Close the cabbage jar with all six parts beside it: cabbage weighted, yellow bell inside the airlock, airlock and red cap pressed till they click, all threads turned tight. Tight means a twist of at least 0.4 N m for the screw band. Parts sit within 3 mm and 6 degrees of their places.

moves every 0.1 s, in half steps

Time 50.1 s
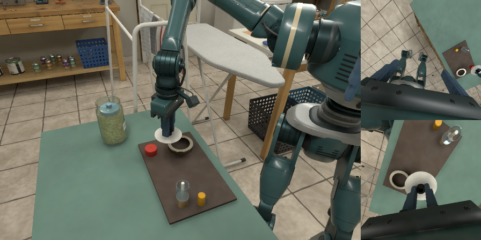C536 R494615391500600499456499410020e512518451 L586552333500600501409500540110e658510312

R405456565502500500500
R403460564
R403462564
R403466564
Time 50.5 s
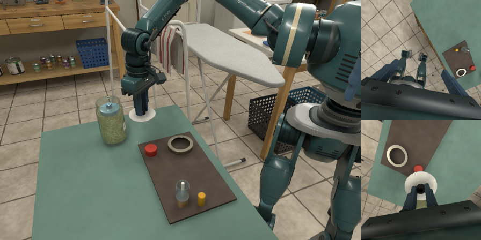C536 R470605406501600499456499410020e515516456 L586552333500600501409500540110e658510312

R403470564502500502500
R403474564
R405478565
R416488556502500500500
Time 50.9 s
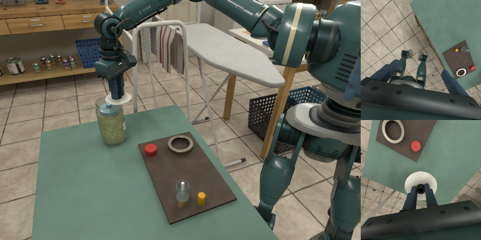C536 R450600419500600499456499410020e512522456 L586552333500600500409499540110e658510312

R430496545
R452500532
R471502521
R485502510
